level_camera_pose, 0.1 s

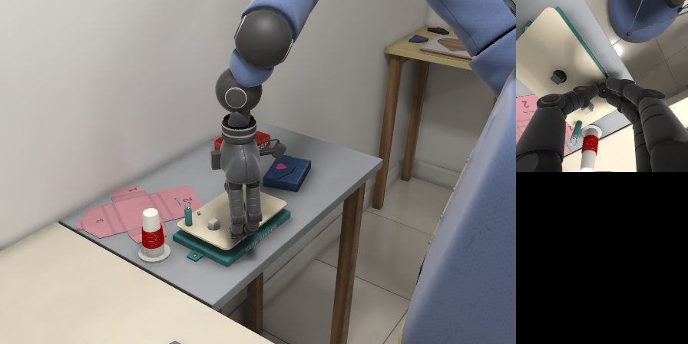R -30 593 865, 0 100 1, 24 1 -97, 12, tips 0 -18 175, 15 16 177, -15 18 178. Camera 653, 0 49 87, 100 -1 0
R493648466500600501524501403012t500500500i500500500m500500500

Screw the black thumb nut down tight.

R493648466500600501481501402000t500523489i500484493m500479491
